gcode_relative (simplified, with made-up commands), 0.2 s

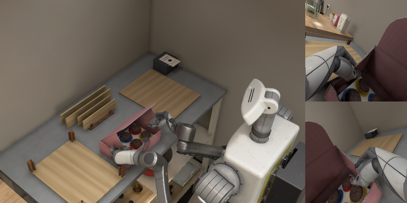R 630 -111 100, 79 44 -44, 49 -87 0, 21, tips 14 25 134, 16 77 135, 7 47 79, -11 44 71. L 647 131 103, 80 -42 -42, -47 -88 -1, 0, tips 17 -41 134, 18 -59 136, 7 -48 68, -11 -46 60. Base. Camera -221 997 1501, 45 -59 -67, -78 -63 4

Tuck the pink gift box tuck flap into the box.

T1 G91 G1 X-33.9 Y-2.9 Z17.4 A-4.2 B-1.8 C3.6 S20.1
